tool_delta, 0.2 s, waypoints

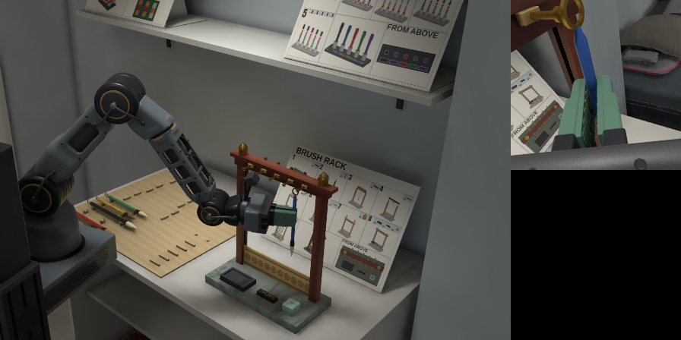R 101 714 1238, 98 1 -20, -20 0 -98, 7. Base. Camera 986, 1 43 90, 100 -2 0

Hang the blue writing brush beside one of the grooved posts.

R500496502498500500493 B500500500
